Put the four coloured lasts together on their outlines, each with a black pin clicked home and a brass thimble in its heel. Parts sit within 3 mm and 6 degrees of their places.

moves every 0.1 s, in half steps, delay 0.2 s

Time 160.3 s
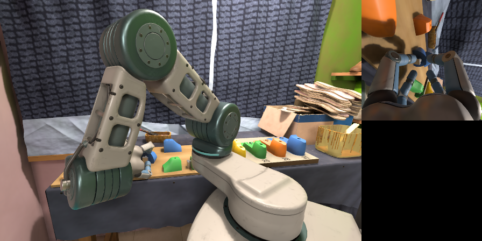C515 R467569380518536592574434512043t500469657i531500658m500531658r469500657e483491322

R500484502489494491500
R500482502485492488500
R500482500480492484500
R500482500476490480500
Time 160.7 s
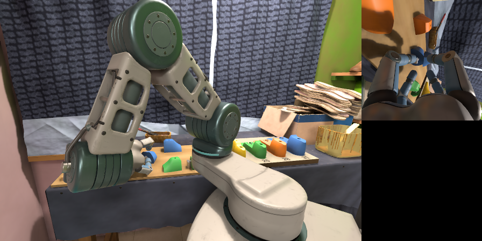C515 R467566381517541590569430519043t500469657i531500658m500531658r469500657e487486326

R500484502474486481500
R500486504474484481500
R500490504474484479500
R501492506472482479500
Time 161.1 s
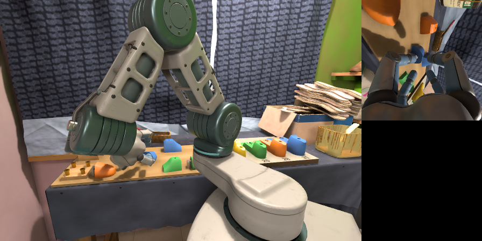C515 R466563381515555582556427538043t500469657i531500658m500531658r469500657e493477335

R503494508472482481500
R503496512472480483500
R501498512474480483500t500494500i506500500m500506500r494500500
R501498512474478483500t500482500i518500500m500518500r482500500
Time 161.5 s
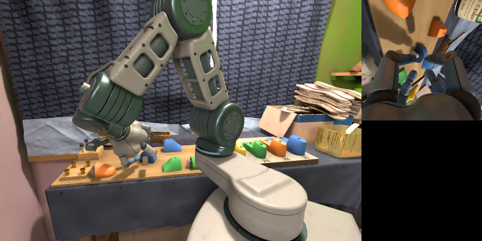C515 R467562382513570570537430562043t500469657i531500658m500531658r469500657e502471344

R501498514472478485500t500473500i527500500m500528500r473500500
R504498516472476487500r477500500
R504498518472476487500
R504498518474476487500
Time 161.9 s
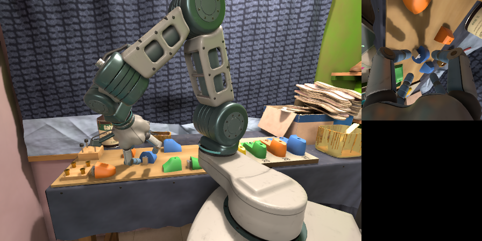C515 R467562385511581558517441579094t500443657i555500658m500556658r445500658e510468353

R504498520475474489500
R504498520473474491500
R504498520473474493500i501500500
R504498522475472493500
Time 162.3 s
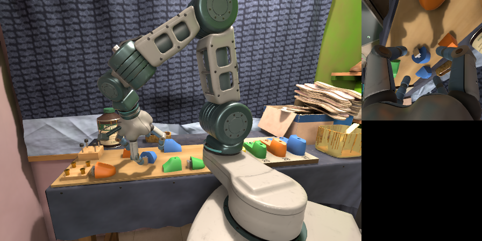C515 R468562388509590543497457590099t500441657i558500658m500559658r441500658e519466359

R504498524475472493500
R504498524475472495500
R503500524476472497500
R504500524476470497500
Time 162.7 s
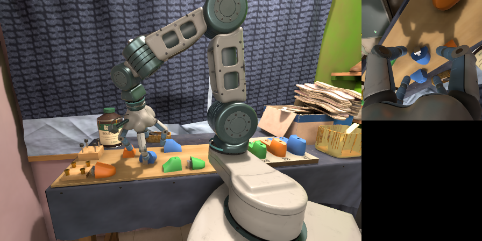C515 R469562392506595530478472593099t500441657i558500658m500559658r441500658e525466364

R505500526476470499500
R505498526476472501500
R505500526478474500500
R504502524482478500500
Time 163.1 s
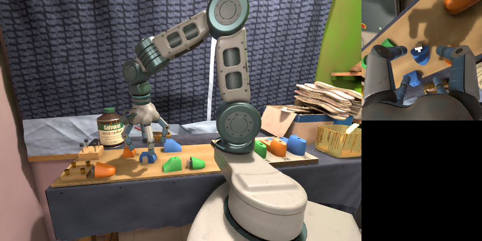C515 R469562397503599514458488590099t500441657i559500658m500559658r441500658e529466367

R504504520484482502500
R504506516488486503500
R503506514492490503500
R501504508496494500500
